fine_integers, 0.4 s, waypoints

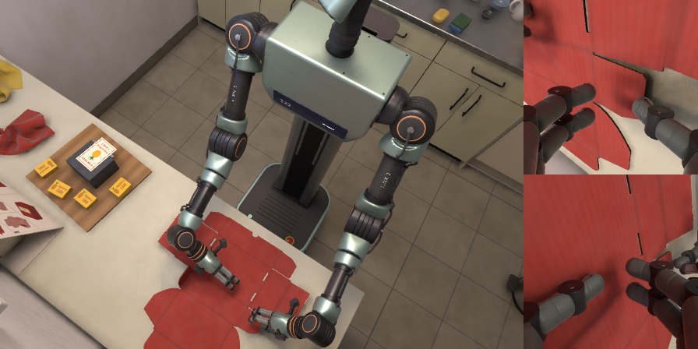R 547 35 24, 1 77 -64, 20 63 75, 17, tips 0 -14 142, 12 20 147, -12 20 147. L 605 177 43, 22 -57 -79, 7 82 -57, 31, tips 0 27 146, 12 -21 147, -12 -21 147. Base. Camera 716 146 1244, -40 -17 -90, -53 84 8
54677,3526,2437,-2919,-27625,-12943,1749,0,-1409,14185,1151,2049,14667,-1152,2049,14667,60535,17694,4273,-7,27738,-8827,3060,0,2720,14628,1152,-2050,14656,-1151,-2051,14656,0,0,0

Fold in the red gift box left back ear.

54186,3293,467,-2954,-27501,-12864,6207,0,-5874,14678,1152,1998,14626,-1151,1998,14626,60700,15316,7067,-24,27752,-8987,1551,0,1716,14455,1152,-2000,14664,-1151,-2000,14664,-3,-14,-3
